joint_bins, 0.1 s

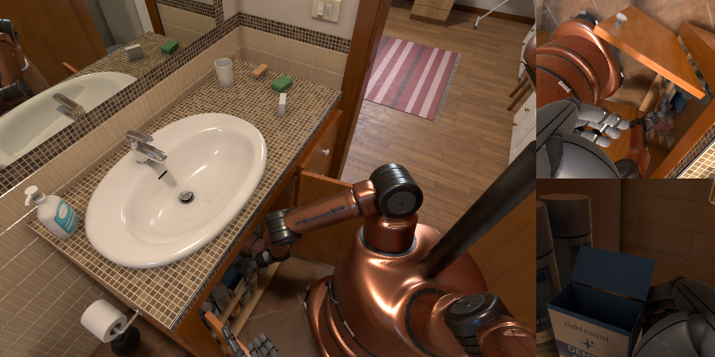R joints 16 108 -34 76 -9 -67 72, 475 -263 52, 52 50 -69, 71 -71 2, 50, tips 13 8 105, 18 71 105, 3 71 105, -10 71 102. L joints 17 23 27 93 5 65 130, 485 76 650, 31 -87 -38, 45 -21 87, 76, tips 12 5 104, 18 -83 106, 3 -84 105, -10 -84 102. Torso joints 16. Camera 462 198 1249, -15 -61 -78, -97 25 -1

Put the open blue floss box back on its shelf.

129 127 129 133 133 122 125 169 128 127 128 128 129 128 128 129 128 128 130 128 128 128 128 128 128 128 128 240 128 128 128 128 128 128 128 128 128 128 128 128 128
